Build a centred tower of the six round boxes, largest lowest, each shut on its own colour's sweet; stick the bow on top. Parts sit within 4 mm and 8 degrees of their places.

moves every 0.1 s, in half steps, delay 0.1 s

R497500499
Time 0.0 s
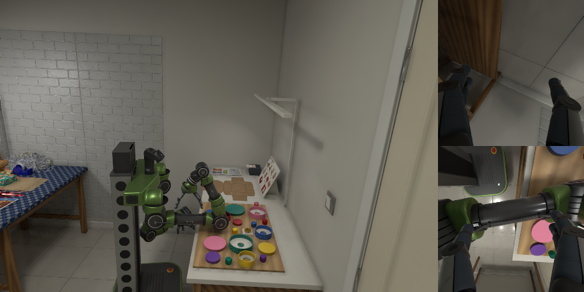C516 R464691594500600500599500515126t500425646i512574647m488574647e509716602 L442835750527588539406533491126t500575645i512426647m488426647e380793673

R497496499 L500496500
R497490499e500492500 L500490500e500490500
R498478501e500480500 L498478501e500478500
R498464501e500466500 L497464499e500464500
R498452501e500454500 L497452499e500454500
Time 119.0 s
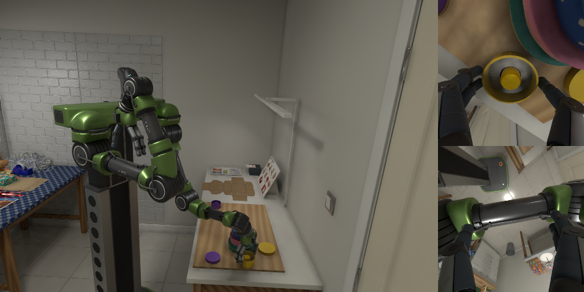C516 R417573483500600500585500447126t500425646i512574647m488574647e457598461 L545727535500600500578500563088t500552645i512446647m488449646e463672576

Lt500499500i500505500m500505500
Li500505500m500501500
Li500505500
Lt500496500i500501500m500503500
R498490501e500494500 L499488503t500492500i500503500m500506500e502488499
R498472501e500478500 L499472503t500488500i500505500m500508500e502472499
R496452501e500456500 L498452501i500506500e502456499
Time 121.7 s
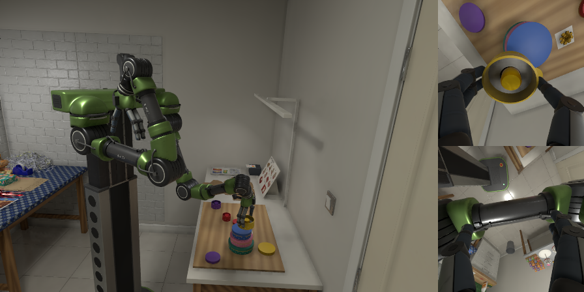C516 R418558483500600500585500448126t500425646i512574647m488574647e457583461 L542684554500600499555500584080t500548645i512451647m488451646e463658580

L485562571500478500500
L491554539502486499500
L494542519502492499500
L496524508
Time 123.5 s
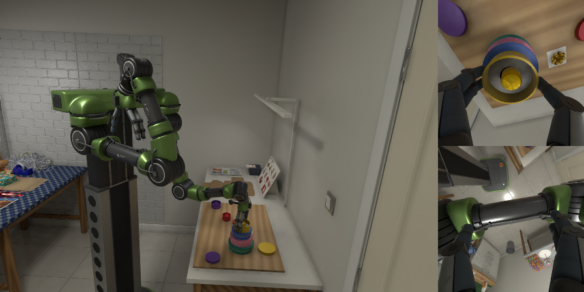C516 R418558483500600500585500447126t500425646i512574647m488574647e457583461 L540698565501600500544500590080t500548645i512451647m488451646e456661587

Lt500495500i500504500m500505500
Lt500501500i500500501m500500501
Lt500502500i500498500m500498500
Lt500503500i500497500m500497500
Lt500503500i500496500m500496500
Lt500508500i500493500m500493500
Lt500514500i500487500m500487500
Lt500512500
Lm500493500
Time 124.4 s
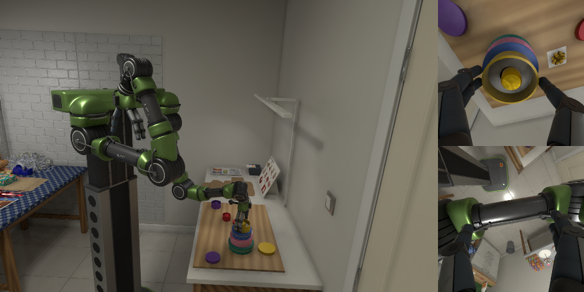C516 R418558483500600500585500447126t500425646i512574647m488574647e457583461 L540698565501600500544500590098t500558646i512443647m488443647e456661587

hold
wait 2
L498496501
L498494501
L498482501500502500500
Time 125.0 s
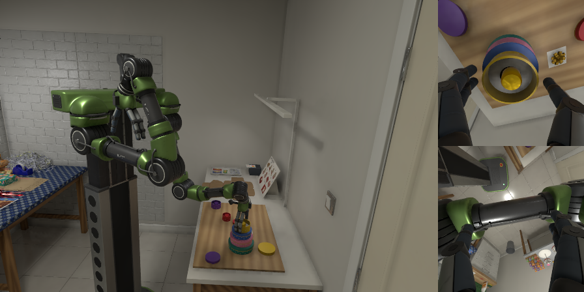C516 R418558483500600500585500447126t500425646i512574647m488574647e457583461 L540698565501600500544500590113t500565646i512436647m488435647e456661587

L498462501500508500500
L518446498500514500500
L551438494500522500500
L593454487500528500500
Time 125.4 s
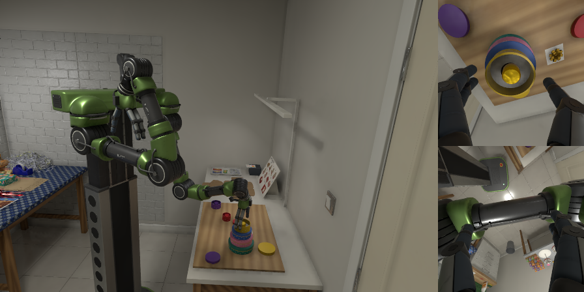C516 R418558483500600500585500447126t500425646i512574647m488574647e457583461 L541693565501600500547500588113t500565646i512436647m488435647e457661587

L631486480500532500500
L647530478500532500500
L646576479500532500500
L621608482499532498500
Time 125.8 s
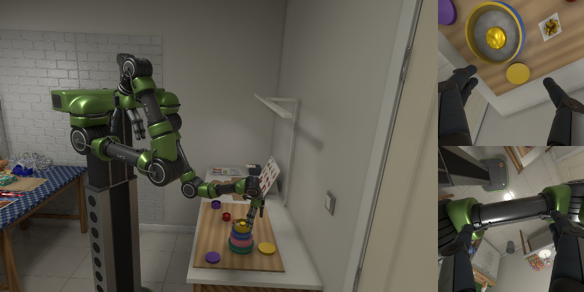C516 R418558483500600500585500447126t500425646i512574647m488574647e457583461 L557690563500600500559500581113t500565646i512436647m488435647e470655583

L589626487499534498500
L554624491499530498500
L528610496499526498500
L510586498499518496500
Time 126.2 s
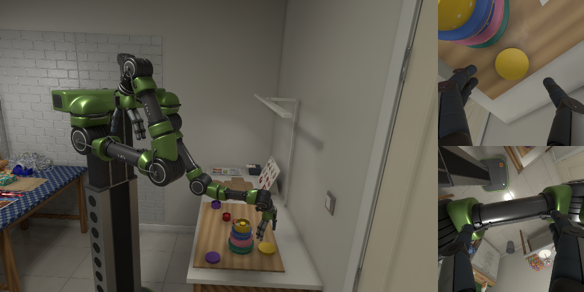C516 R418558483500600500585500447126t500425646i512574647m488574647e457583461 L575710560499600501573500568113t500565646i512436647m488435647e481649580

L502562499
L498538501
hold
L498508501500502500500
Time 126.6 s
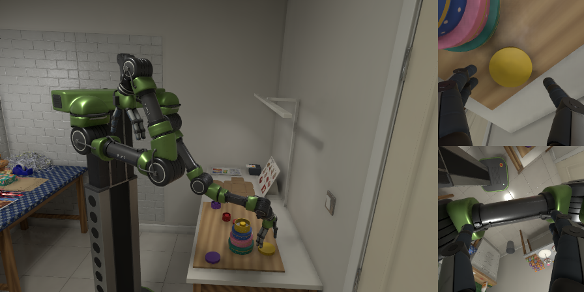C516 R418558483500600500585500447126t500425646i512574647m488574647e457583461 L576719560500600500577500563113t500565646i512436647m488435647e482648580

hold
hold
hold
hold
L496516501t500495500i500504500m500505500
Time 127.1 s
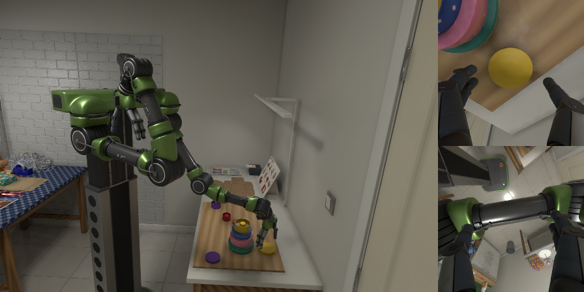C516 R418558483500600500585500447126t500425646i512574647m488574647e457583461 L576720560500600500578500563113t500565646i512436647m488435647e482648580

L496534501
L496550499t500495500i500504500
L497552499t500495500i500504500m500505500
L497544499t500495500i500504500m500505500
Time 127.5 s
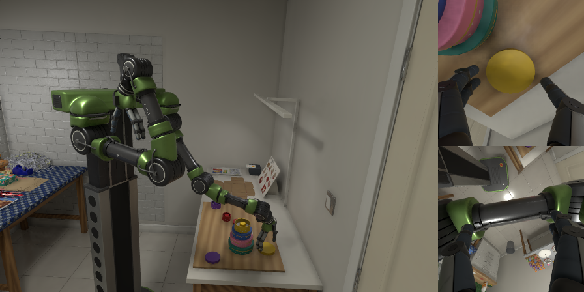C516 R418558483500600500585500447126t500425646i512574647m488574647e457583461 L575725560500600500578500563103t500560646i512440647m488440647e483647579

L498530501t500495500i500504500m500505500
L496518501t500495500i500504500m500505500
Lt500495500i500505500m500505500
Lt500495500i500505500m500505500
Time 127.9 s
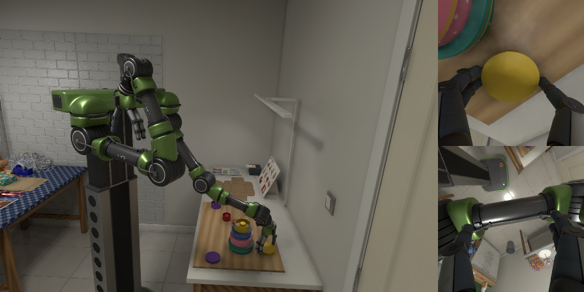C516 R418558483500600500585500447126t500425646i512574647m488574647e457583461 L576731560500600500578500563092t500554646i512444647m488446647e485646579

Lt500501500i500505500m500500501
Lt500499500i500501500m500501500
L498498501t500495500i500502500m500504500
Lt500490500i500505500m500507500
L498492501t500489500i500506500m500508500
L498484501i500507501
L498466501t500489501i500508501m500510501
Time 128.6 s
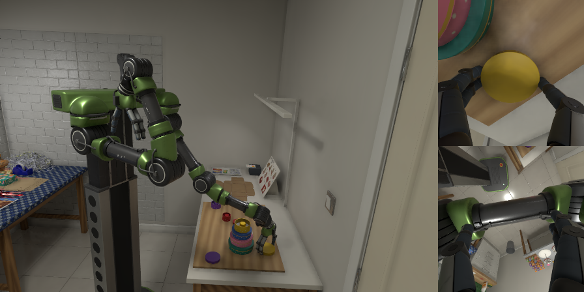C516 R418558483500600500585500447126t500425646i512574647m488574647e457583461 L576731560500600500578500563088t500552645i512447646m488447646e485646579

L496446501501500497500
L492416501
L488390502502500495500
L484368502504500494500
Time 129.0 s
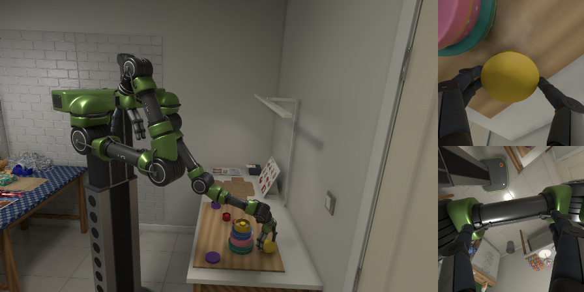C516 R418558483500600500585500447126t500425646i512574647m488574647e457583461 L575724560501600501578499563087t500551646i512447647m488447647e483648580

L475356503504500494500
L463352503506500494500
L451352505
L432360507507500495500
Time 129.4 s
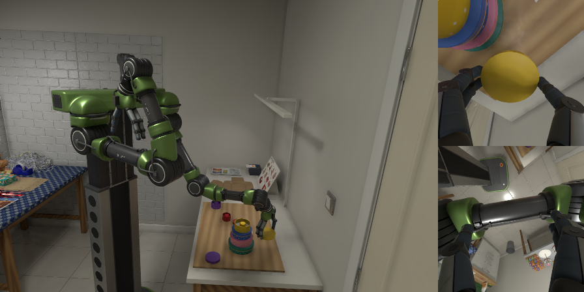C516 R418558483500600500585500447126t500425646i512574647m488574647e457583461 L573704560504600502578495563087t500551646i512447647m488447647e476652581

L418370508505500496500
L395392510505500496500
L377420513505500496500
L368464516505500496500
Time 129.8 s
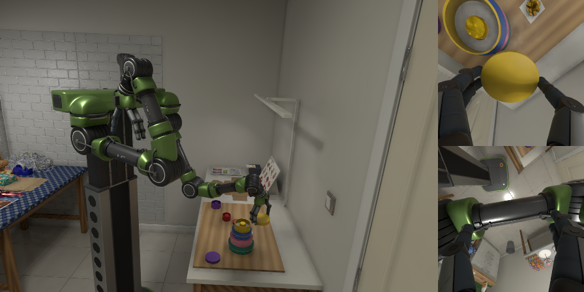C516 R418558483500600500585500447126t500425646i512574647m488574647e457583461 L562684561507600505577491563087t500551646i512447647m488447647e469656582

L371506515507500495500
L398540513505500496500
L431558508503500497500
L462554505
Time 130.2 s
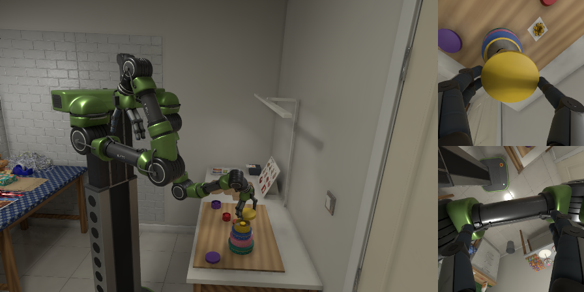C516 R417558483500600500585500447126t500425646i512574647m488574647e457583461 L543681564510599508577487562087t500551646i512447647m488447647e454661587

L482544502
L492526503
hold
hold
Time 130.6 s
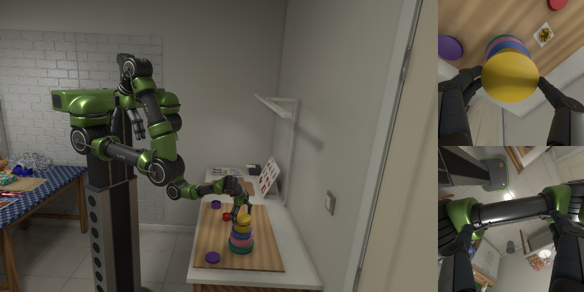C516 R418558483500600500585500447126t500425646i512574647m488574647e457583461 L539688564511599508577486562087t500551646i512447647m488447647e448663590

hold
L498500501
hold
hold
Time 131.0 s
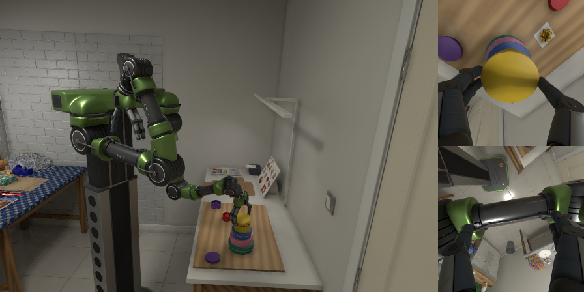C516 R418558483500600500585500447126t500425646i512574647m488574647e457583461 L539689564511599508577486562087t500551646i512447647m488447647e448663590

L501502502
L501506504503500501500
L501510504
L501512504
L501510504
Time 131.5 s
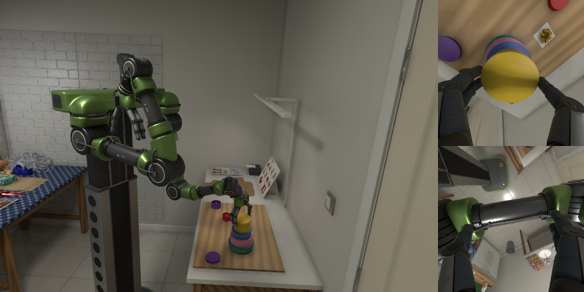C516 R418558483500600500585500447126t500425646i512574647m488574647e457583461 L539690564510599509577486562087t500551646i512447647m488447647e448663590

L502506506
L502504506
L504502505
L504504505498500501500
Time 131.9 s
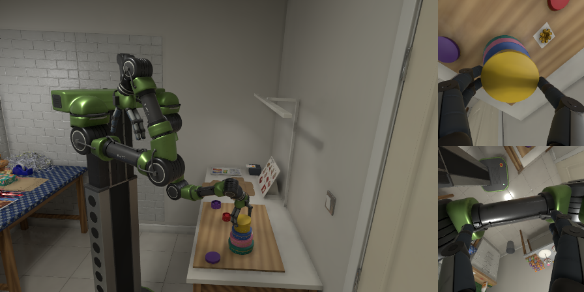C516 R418558483500600500585500447126t500425646i512574647m488574647e457583461 L540692565510599509577486562087t500551646i512447647m488447647e448663590

L504506505497500503500
L504508505494500506500
L501510504491500510500
L501510502490500512500
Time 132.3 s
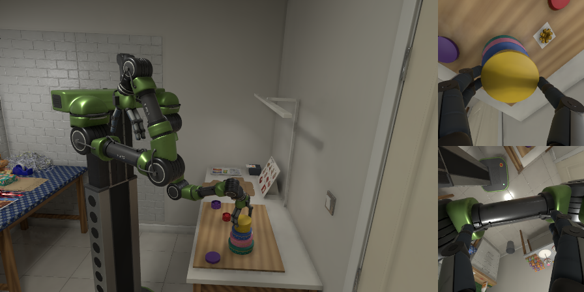C516 R418558483500600500585500447126t500425646i512574647m488574647e457583461 L541692566509599509577487562087t500551646i512447647m488447647e449663590

L498512501490500512500
L497510499491500512500
L496510499493500509500
L496508499494500506500
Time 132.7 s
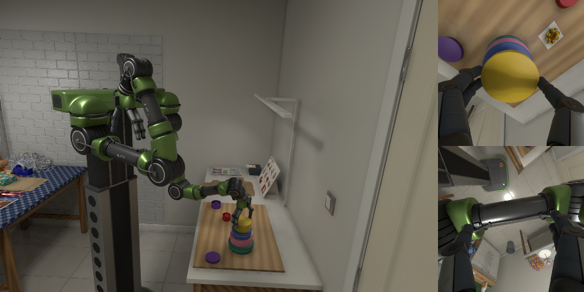C516 R418558483500600500585500447126t500425646i512574647m488574647e457583461 L541695566503600503578496563087t500551646i512447647m488447647e451663590

L496508499
hold
hold
L498500501
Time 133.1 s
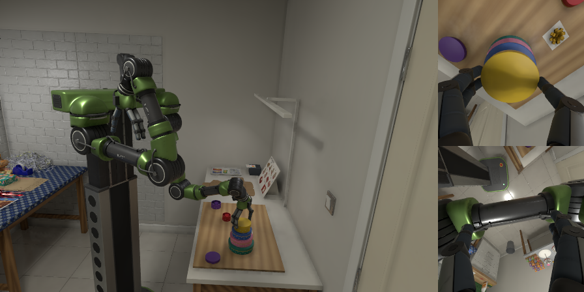C516 R418558483500600500585500447126t500425646i512574647m488574647e457583461 L540696565500600500578500563087t500552646i512447647m488447647e451663590

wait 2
Lt500495500i500504500m500505500
Lt500501500i500500501m500500501
Lt500501500i500498500m500498500
L498498501t500502500i500497500m500497500
Lt500503500i500496500m500497500
Lt500507500i500495500m500495500
Li500497500m500497500
hold
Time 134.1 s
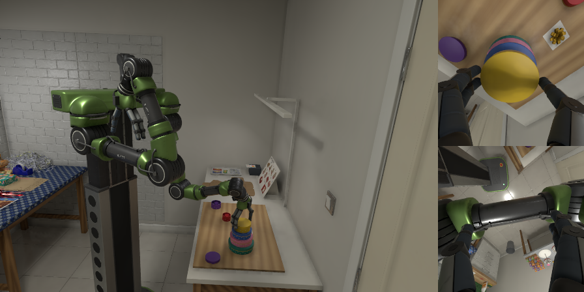C516 R418558483500600500585500447126t500425646i512574647m488574647e457583461 L540696565500600500578500563099t500558646i512442647m488442647e451663590

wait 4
L498496501
L498494501
L497482503500498500500
L495466508500496500500
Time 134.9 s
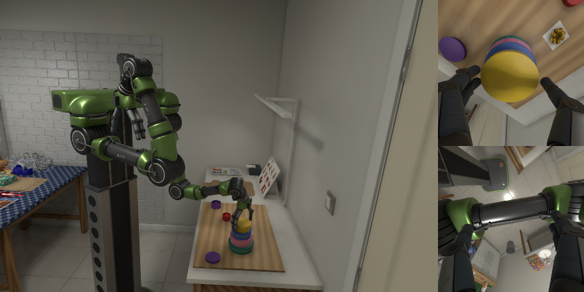C516 R418558483500600500585500447126t500425646i512574647m488574647e457583461 L540696565500600500578500563102t500560646i512441647m488441647e451662590

L487454530500492500500
L476456564500488500500
L465470602500486500500
L455486633500484500500
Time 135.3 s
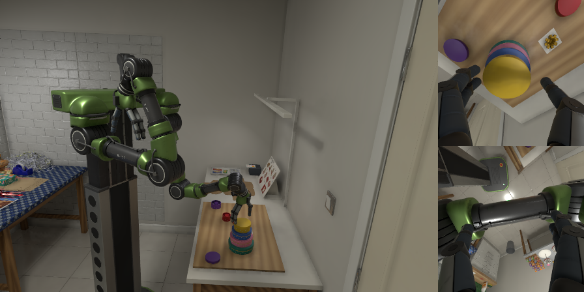C516 R418558483500600500585500447126t500425646i512574647m488574647e457583461 L539690570500600500575500566102t500560646i512441647m488441647e451663591

L449502653500484500500
L444514663500484500500
L442524663500484500500
L442528663502484499500
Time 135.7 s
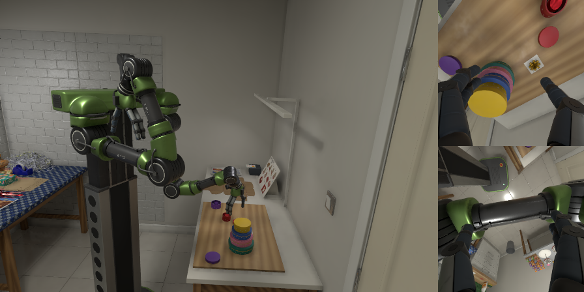C516 R418558483500600500585500447126t500425646i512574647m488574647e457583461 L532690593500600499569501572102t500560646i512441647m488441647e442664597

L443532661502484499500
L443536661502482499500
L443540661502482499500
L443542661502482499500
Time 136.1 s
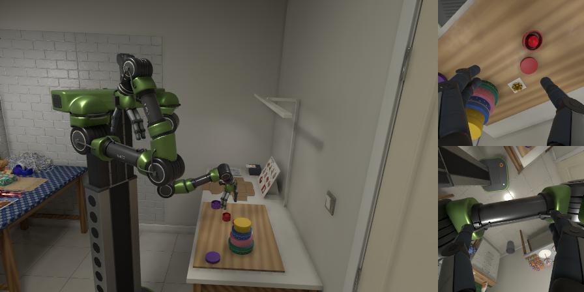C516 R418558483500600500585500447126t500425646i512574647m488574647e457583461 L523695617500600499563501578102t500560646i512441647m488441647e431665599

L443546661502484499500
L443548661502484499500
L443552661502484499500
L445554660502482499500
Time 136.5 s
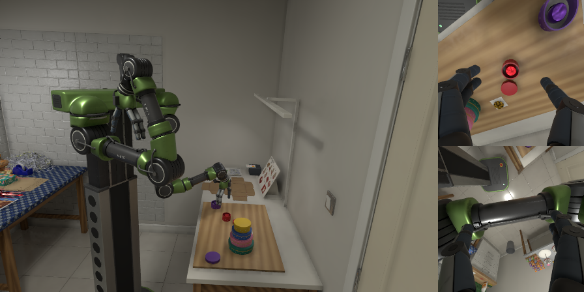C516 R418558483500600500585500447126t500425646i512574647m488574647e457583461 L515702642500600499556501583102t500560646i512441647m488441647e427665597

L447556653502482499500
L452558643502482499500
L457558622502484499500
L465554598502488499500
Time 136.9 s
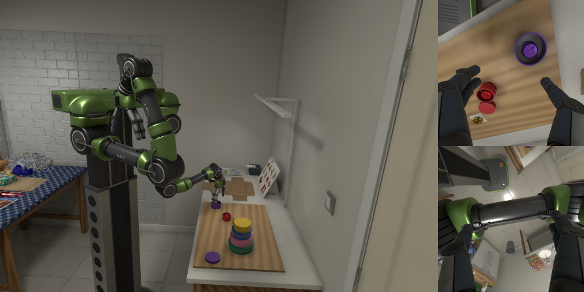C516 R418558483500600500585500447126t500425646i512574647m488574647e457583461 L508711664500600499548501588102t500560646i512441647m488441647e430665598

L475548566502492499500
L486540539
L493528517
hold
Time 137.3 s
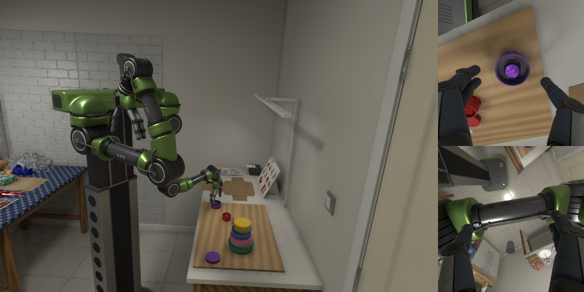C516 R418558483500600500585500447126t500425646i512574647m488574647e457584461 L504718675500600499544501590102t500560646i512441647m488441647e433665600

hold
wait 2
L498500501t500496500i500503500m500503500
L496502501t500495500m500504500
L496506501t500495500i500504500
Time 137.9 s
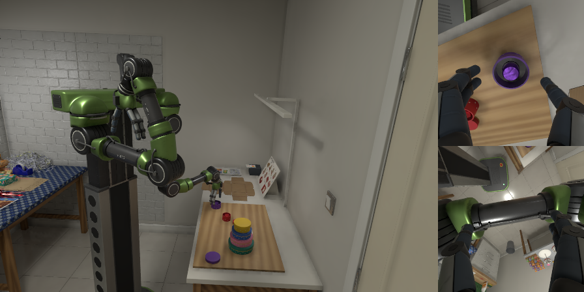C516 R418558483500600500585500447126t500425646i512574647m488574647e457584461 L504720675500600500544500590101t500560646i512442647m488441647e433665600

L498510501t500495500i500504500m500504500
L498516501t500495500i500504500m500504500
L498518501t500495500i500504500m500504500
L498522501t500495500i500504500m500504500
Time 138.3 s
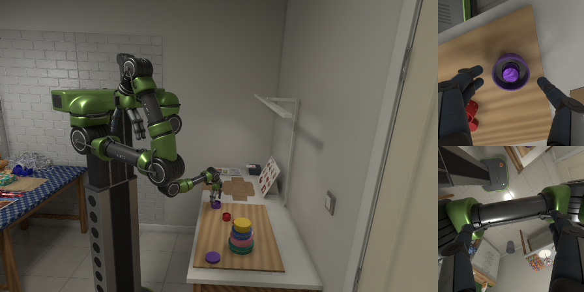C516 R418558483500600500585500447126t500425646i512574647m488574647e457584461 L504721675500600500544500590090t500553645i512446647m488446647e433665600

L498522501t500495500i500504500m500504500
L498522501t500495500i500504500m500504500
L497518499t500495500i500504500m500504500
L497514499t500495500i500504500m500504500
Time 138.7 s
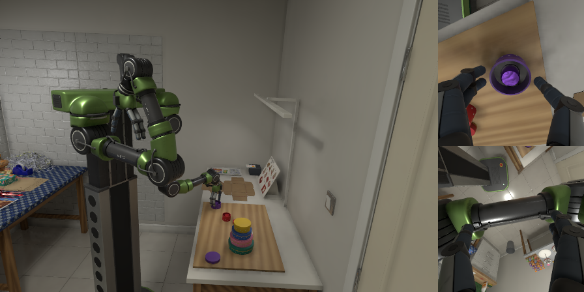C516 R418558483500600500585500447126t500425646i512574647m488574647e457584461 L504725676500600500544500590080t500548645i512450647m488450647e433665601

L498510501t500495500i500504500m500504500
Lt500495500i500504500m500505500
Lt500495500i500504500m500505500
Lt500500501i500505500m500505500
